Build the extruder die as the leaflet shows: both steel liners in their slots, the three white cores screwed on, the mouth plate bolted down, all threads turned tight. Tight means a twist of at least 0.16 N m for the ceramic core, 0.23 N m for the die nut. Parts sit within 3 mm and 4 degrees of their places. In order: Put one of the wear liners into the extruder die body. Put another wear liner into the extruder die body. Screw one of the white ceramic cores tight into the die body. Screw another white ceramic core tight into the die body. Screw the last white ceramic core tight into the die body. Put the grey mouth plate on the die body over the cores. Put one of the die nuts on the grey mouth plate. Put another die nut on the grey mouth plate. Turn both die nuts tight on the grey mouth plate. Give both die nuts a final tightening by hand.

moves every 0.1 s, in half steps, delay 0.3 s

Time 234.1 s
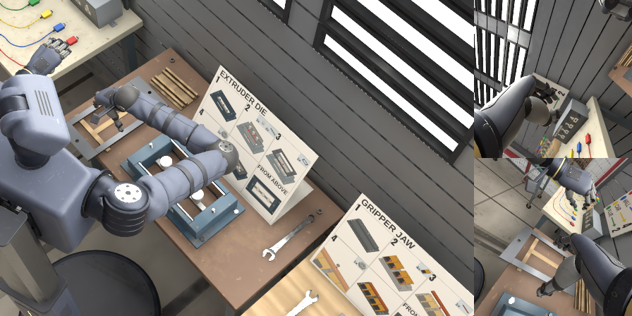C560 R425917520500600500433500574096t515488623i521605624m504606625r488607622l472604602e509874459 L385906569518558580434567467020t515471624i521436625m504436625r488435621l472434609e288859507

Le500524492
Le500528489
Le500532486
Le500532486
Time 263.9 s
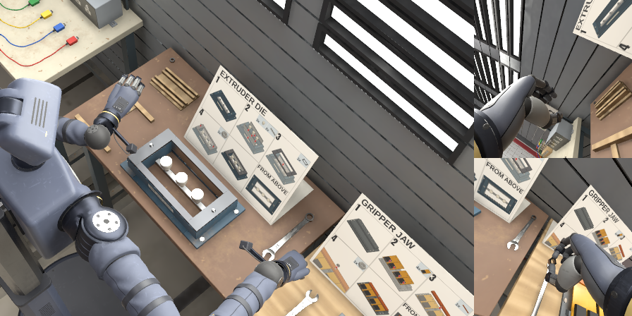C560 R556919398501600500575500566006t518532607i518560608m506545563r490543556l478541551e495842322 L443906537504558582441568455033t515477624i521429625m504429625r488429622l472427610e356915512

hold
hold
R487508516500482500500 L504500496
R469514537500460500500
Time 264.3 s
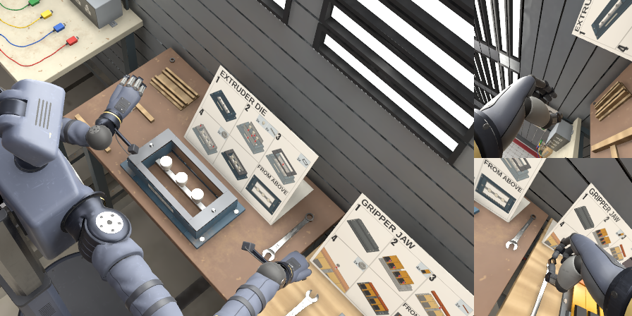C560 R558920398500600500575500566006t518532607i518560608m506545563r490543556l478541551e496842322 L444906536504558582441567455033t515477624i521429625m504429625r488429622l472427610e356915512

R452516554500446500500 L503502497
R442516564501438501500
R438516568500436503500
R439518566499434501500
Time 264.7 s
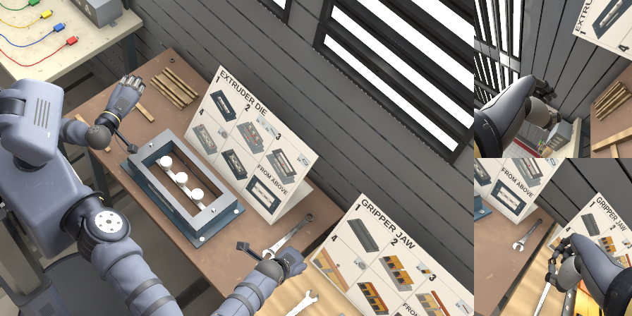C560 R554920402501600499565500576006t518532607i518560608m506545563r490543556l478541551e496842323 L444906536504558582441567455033t515477624i521429625m504429625r488429622l472427610e356915512

R439520564500434500500
R439520564501434501500
R439518566501434501500
R439518566500436500500
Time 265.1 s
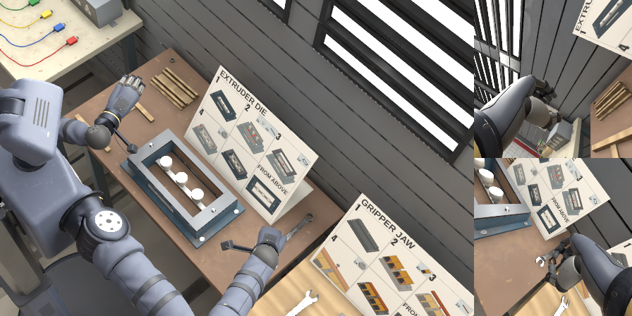C560 R540923417500600499523501597006t518532607i518560608m506545563r490543556l478541551e503846328 L443906536504558582441567455033t515477624i521429625m504429625r488429622l472427610e356915512

R439518566500436500500e549530572
R441518565500436503500
R449518559500436500500
R453518552500438500500
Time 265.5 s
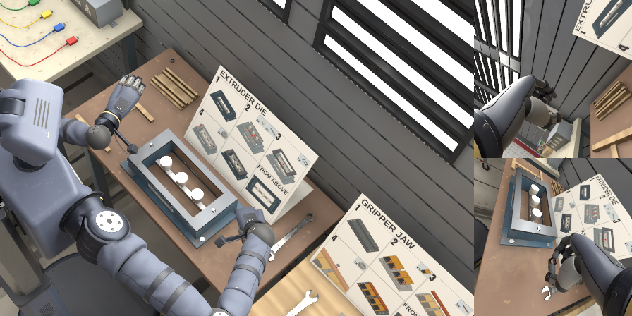C560 R526927432501600500474501597006t518532607i518560608m506545563r490543556l478541551e511852338 L444906536504558582441567455033t515477624i521429625m504429625r488429622l472427610e356915512

R458518545500450500500
R466520537499466501500
R479528524500482503500
R489532514501494501500
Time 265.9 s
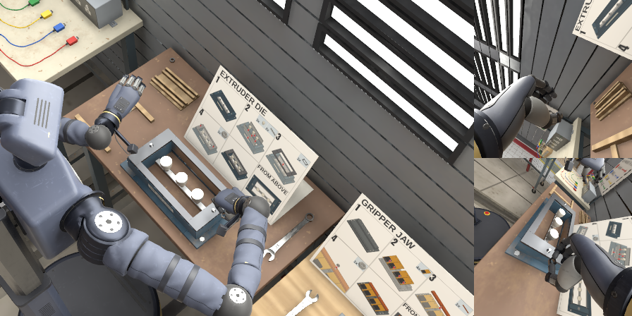C560 R513930446501600500432501573006t518532607i518560608m506545563r490543556l478541551e520859354 L444906536504558582441567455033t515477624i521429625m504429625r488429622l472427610e356916512

R496524504
hold
hold
hold
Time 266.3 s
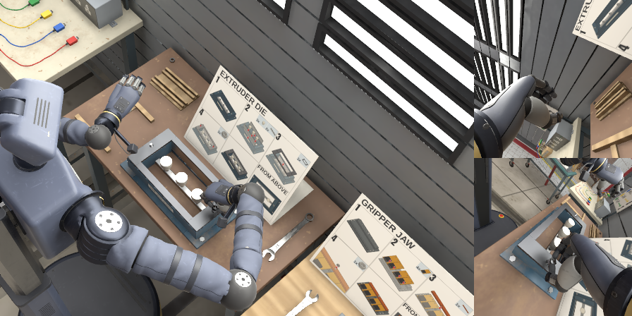C560 R507935452500600500421500561006t518532607i518560608m506545563r490543556l478541551e522864363 L444906537504558582441567455033t515477624i521429625m504429625r488429622l472427610e356916512

hold
hold
R504502499
hold
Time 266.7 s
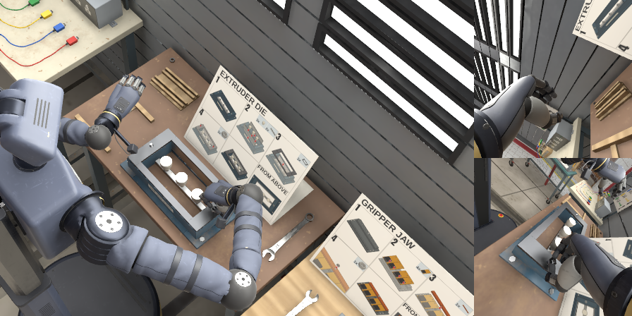C560 R507936452500600500421500561006t518532607i518560608m506545563r490543556l478541551e522864364 L444906536504558582441567455033t515477624i521429625m504429625r488429622l472427610e356916512

R504502499
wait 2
R500508500
R497512500
R497512500
R500510500
Rt500503499i501493496
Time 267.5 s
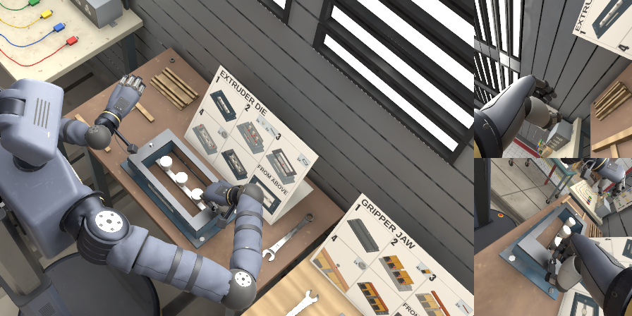C560 R507936453500600500421500561006t518532607i518560608m506545563r490543556l478541551e522864364 L444906536504558582441567455033t515477624i521429625m504429625r488429622l472427610e356916512

R504506499
R506506497
R504506496
R503506494
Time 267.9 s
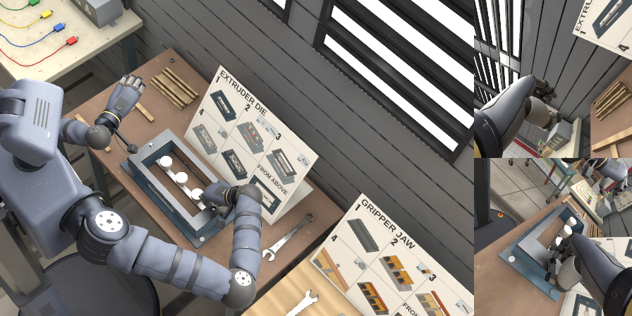C560 R507938453500600500421500561006t518532607i518560608m506545563r490543556l478541551e522865364 L444906536504558582441567455033t515477624i521429625m504429625r488429622l472427610e356916512

hold
R500506494
R499506496
R500506497
R500506500
hold
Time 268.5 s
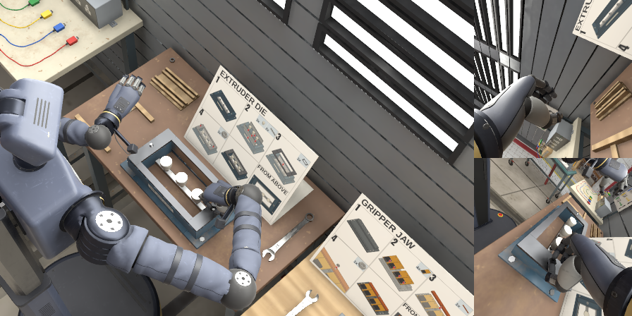C560 R507938453500600500421500561006t518532607i518560608m506545563r490543556l478541551e522865364 L444906536504558582441567455033t515477624i521429625m504429625r488429622l472427610e356916512

R503506500500500500500
R504506499500504500500
R503508497500512500500
R504508496500542500500e499486484
R506508494500572500500e494480472
R506508494500580500500
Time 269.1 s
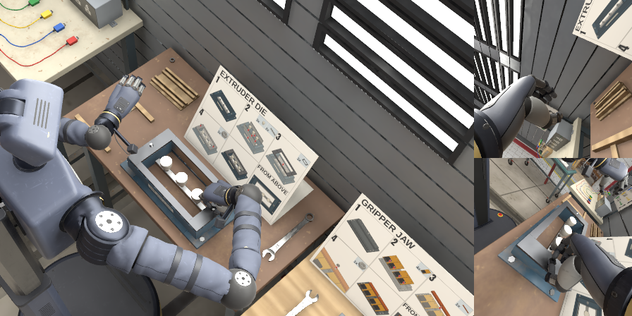C560 R507938453501600500422500562006t518532607i518560608m506545563r490543556l478541551e522865364 L444906536504558582441567455033t515477624i521429625m504429625r488429622l472427610e356916512

R504508493501574501500
R503508494501570501500e487516479
R503508494500568503500e482540482
R503508494501568501500e479552487
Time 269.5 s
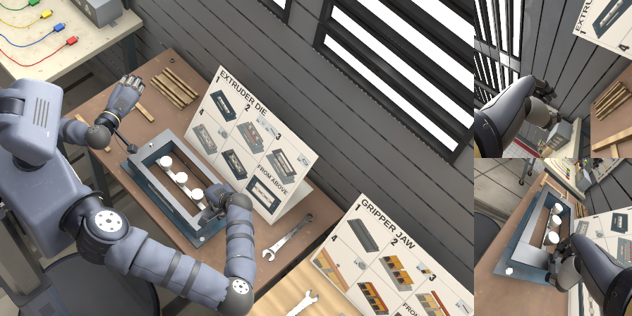C560 R507938453501600499455501589006t518532607i518560608m506545563r490543556l478541551e520862357 L443906536504558582441567455033t515477624i521429625m504429625r488429622l472427610e356915511

R503506494500548500500e486544497
R503506497500520500500
hold
hold
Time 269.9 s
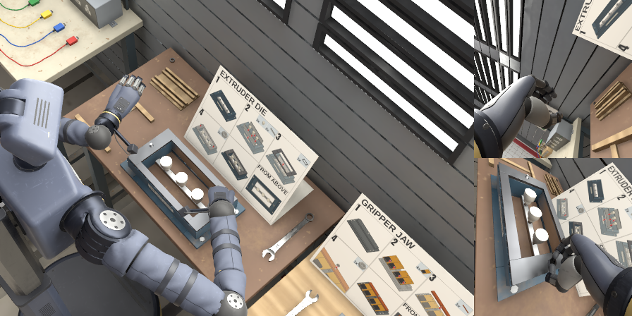C560 R507938453500600499504501600006t517532607i518560608m506545563r490543556l478541551e516866350 L444906536504558582441567455033t515477624i521429625m504429625r488429622l472427610e356915512

Rt501502499i501496498
Rt500501500i500499500
Rt500499500i500501500
Rt500497500i500503500
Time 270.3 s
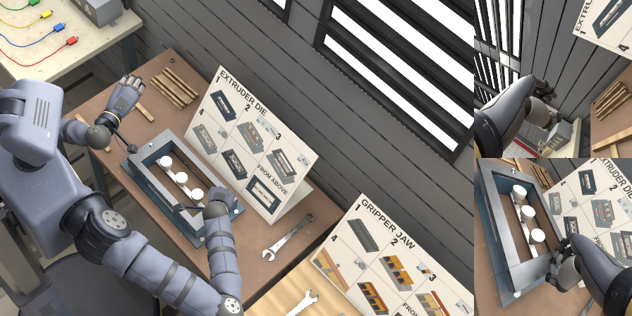C560 R507938452500600499513501599006t517532607i518560608m506545563r490543556l478541551e515868349 L444906536504558582441567455033t515477624i521429625m504429625r488429622l472427610e356916512

Rt500495501i500504500
R503506497t500493501i499507500m500499502r500499501l500499501
Rt500497500i499505500m500499505r500497503
Rm500500506r500498506l500499504
Rm500500506r500499504
Rm500500506r500500503l501499506
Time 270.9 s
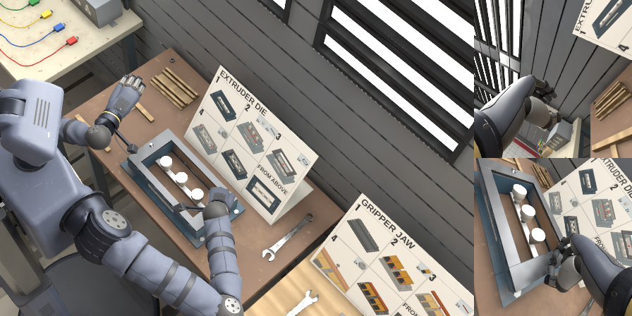C560 R507939452500600499513501599013t517527607i518564608m506545563r490542556l478541551e515868349 L444906536504558582441567455033t515477624i521429625m504429625r488429622l472427610e356916512

Rm500499505r500500502
Rr500500502l501499504
Rr500500502
Rm500500501r500500502 Li500499501m500501500
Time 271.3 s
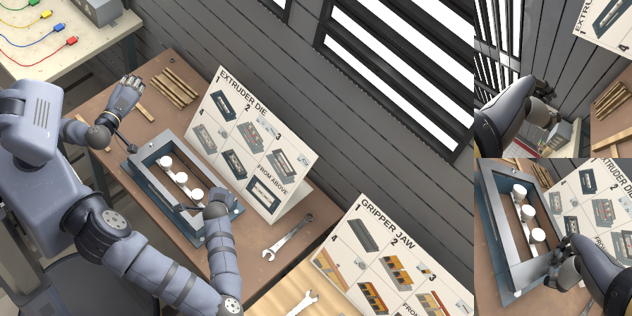C560 R507939452500600499513501599015t517526607i517567608m506544571r490540561l478540555e515868349 L444906536504558582441567455033t515477624i521429625m504429625r488429622l472427610e356916512

Rr500500502 Lt500506501i499492502m500507496r500503499
Rr500500502 Lt499518502i497480502m501521482r500517489l502510497
Lt500528500i495472499m502524465r501529470l506529483
Lt500529498i495474497m502518459r502526452l507533464
Lm501508472r502512457l505523458
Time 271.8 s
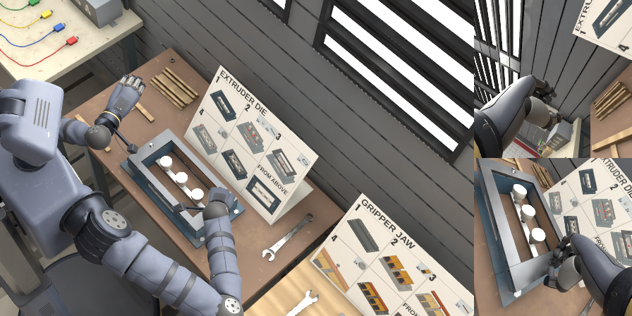C560 R507939452500600499513501599015t517526607i517568608m506544574r490540565l479539559e515868349 L444906536504558582441567455036t515480625i520425627m504434623r488431621l472427609e356916512

Li499493498m501502484r500503478l501507471
Lm500500493r500500495l500500487
Lr500500498l500500496
L504504501499498499500t500492501i500504501r500499497l500499496
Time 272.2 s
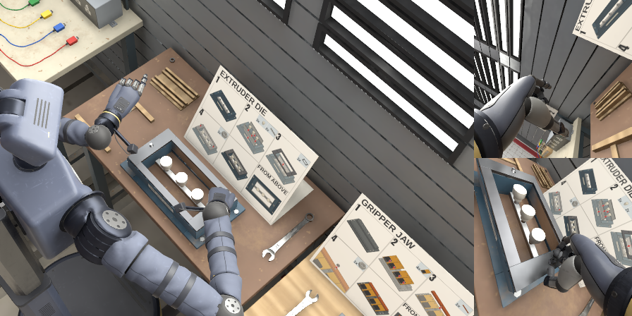C560 R507939452500600499513501599015t517526607i517568608m506544574r490540566l479539559e515868349 L444906536504558582441567455069t515511624i515396624m506457580r490460571l479463570e356916512

L511516523493490487500t500485501i499512502
L520530545484482473500t500485499i500511501
L525542565477476463500t500488494i500514495
L527550575475470458500t500489487i500511490e511504494
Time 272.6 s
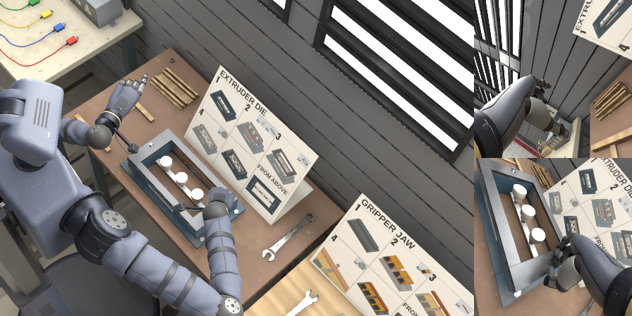C560 R507938452500600499513501599015t517526607i517568608m506544574r490540566l479539559e515868349 L444907537504559581443568454066t515508624i515397624m506456575r490460567l479462561e357916511

L528552579475468455500t501489485i501514483e520504494
L530552581475468455500t501490488i501511487e527506493
L528554579473468456500t501488493i501510492e533506493
L528552579473468456500t500496499i499499501e538502496
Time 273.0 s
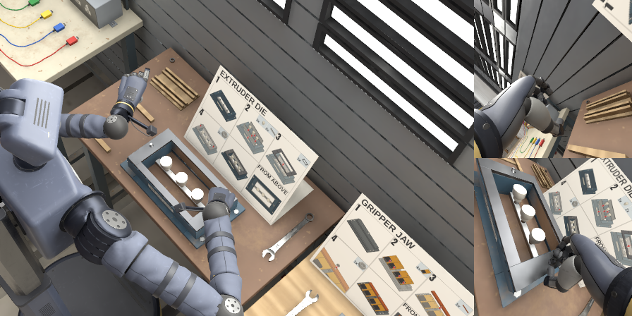C560 R507938452500600499513501599015t517526607i517568608m506544574r490540566l479539559e515868349 L449916552507570571474570434039t515490616i515416618m506456574r490460566l478461560e362918509

L528552579472464460500t500492498i501507498m500500498r500500498l501500498e552498499
L530552581467462465500t501498499i501505499m500501500r501500500l501500499e566492504
L531554582466460466500t501498499e574482514
L531554582467460467500m500500501r500500501e569466535
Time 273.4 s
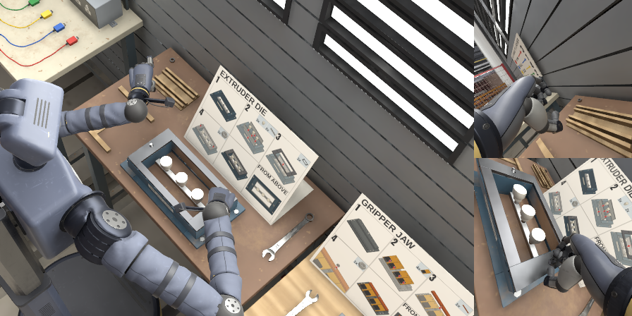C560 R507938452500600499513501599015t517526607i517568608m506544574r490540566l479539559e515868349 L455928569516579559514557419024t516479607i516424609m506456574r490460566l478461560e373919506

L530552581467460467500t500501500e569454544
L527550581466462469500t500495499i501507498m500500498r500500498l500500499
L524544569470466473500t500499500i500500501m501500500r500499500l500500501
L520536554477472477500t500496499i500503499m500500499r500500499l500500499
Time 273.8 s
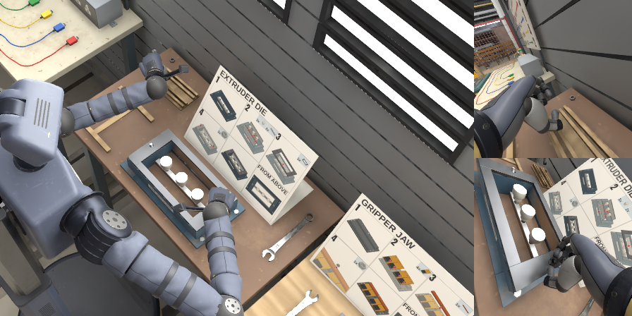C560 R507939452500600499513501599015t517526607i517568608m506544574r490540566l479539559e515868349 L462940587522587544550528418018t517476606i517430607m506457574r490460566l479461559e390915509

L513520527487484487500t500502501i499496501m500500501r500500501l500500501
hold
hold
L500500500500500500500
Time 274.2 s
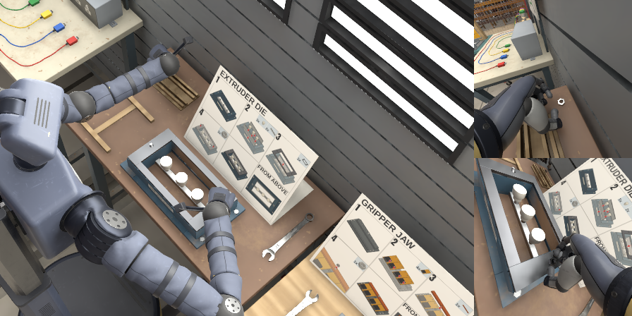C560 R507939452500600499513501599015t517526607i517568608m506544574r490540566l479539559e515868349 L467949601530590532572501430014t517473605i517433607m506457573r490460565l479461559e408902516

hold
L501500499
hold
hold
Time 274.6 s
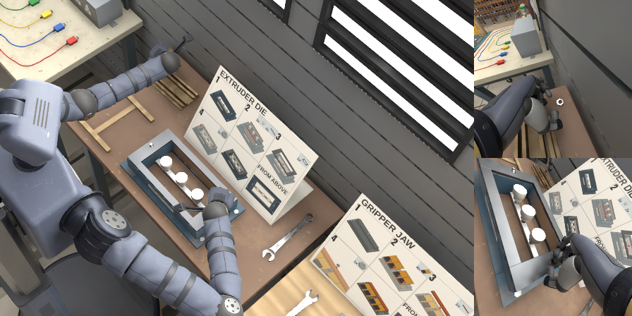C560 R507938452500600499513501599015t517526607i517568608m506544574r490540566l479539559e515868349 L467949601530590531572500430017t517476606i517430607m506457574r490460566l479461560e408902516

hold
hold
L504502499
hold
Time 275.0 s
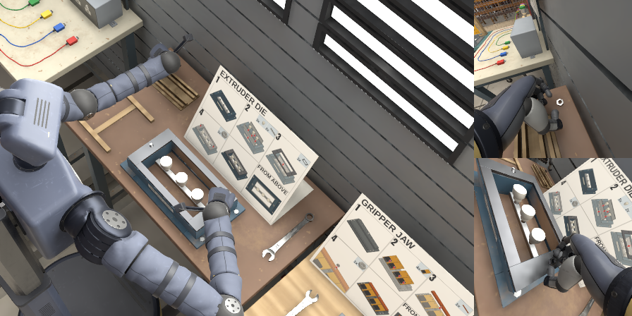C560 R507939452500600499513501599015t517526607i517568608m506544574r490540566l479539559e515868349 L467949601530590531572500430017t517476606i517430608m506457574r490460566l479461560e408902516

hold
hold
L503514511500502500500
L504526524500504500500
L504530524500504500500
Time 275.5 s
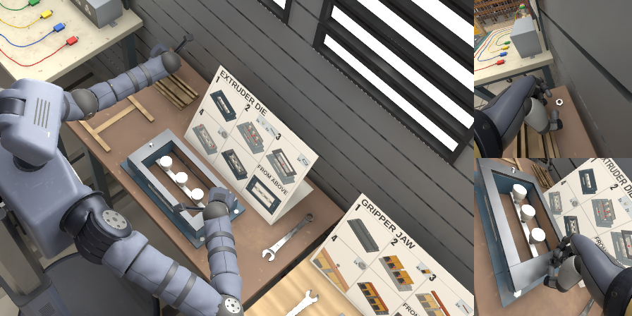C560 R507939452500600499513501599015t517526607i517568608m506544574r490540566l479539559e515868349 L467949601530590531572500430017t517476606i517430608m506457574r490460566l479461560e409901516

L503528517
L503526508
L501524501
L500514497
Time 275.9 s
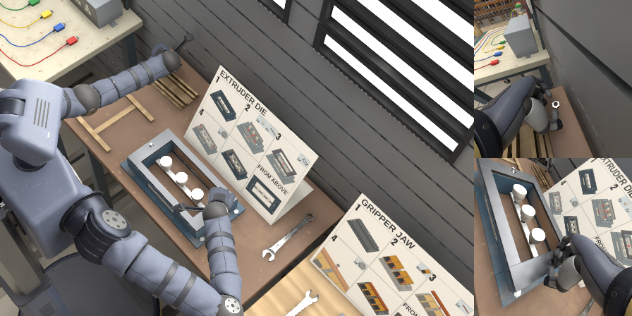C560 R507939452500600499513501599015t517526607i517568608m506544574r490540566l479539559e515868349 L468953605531590531570500429017t517476606i517430608m506457574r490460566l479461560e411898519

L500506497
hold
hold
Lt500496500i500504500
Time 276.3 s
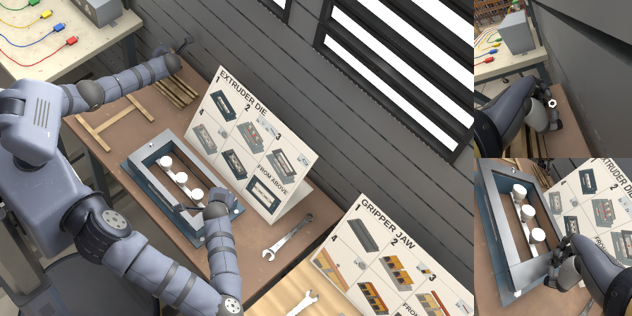C560 R507939452500600499513501599015t517526607i517568608m506544574r490540566l479539559e515868349 L468958606531590531570500429017t517476606i517430608m506457574r490460566l479461560e414895520

Lt500495500i500505500
hold
Li500505500
Li500505500
Lt500499500i500505500
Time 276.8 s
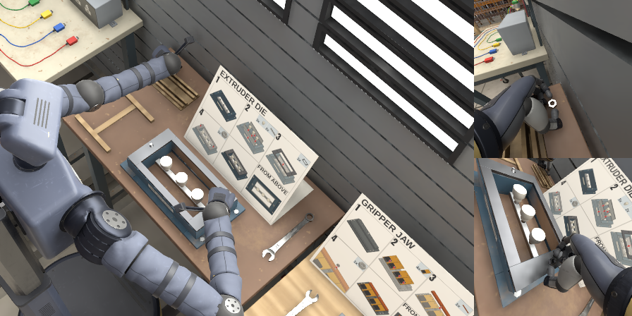C560 R507939452500600499513501599015t517526607i517568608m506544574r490540566l479539559e515868349 L468958606531590531570500429012t517472606i517434608m506457574r490460566l479461560e414895520

Lt500498500i500505500
Li500501500
L500504497t500499499i500502499l500500499
L500506497t501497498i501504497m500500497r500500497l501500497
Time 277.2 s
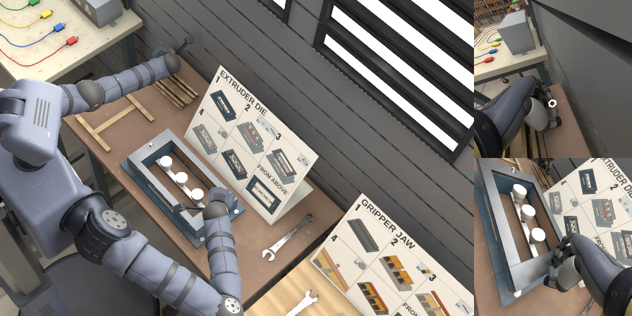C560 R507939452500600499513501599015t517526607i517568608m506544574r490540566l479539559e515868349 L468958606531590531570500429008t517471607i518438608m506457574r490460566l479461560e414895520

L500508497
L500508497t500496499i501505498m500500497r500500497
L500508497m500500497r500500497l501500497
Lm500500497
